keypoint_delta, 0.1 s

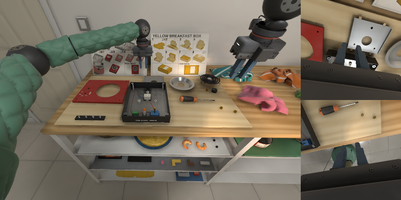R 306 211 376, 0 99 14, 100 0 -2, 23. L -45 341 716, 0 100 0, 100 0 -2, 23. Base. Camera 475, 0 66 75, 100 0 0

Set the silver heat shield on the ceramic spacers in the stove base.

R500500500 L500500501500499501500499501 B500500500
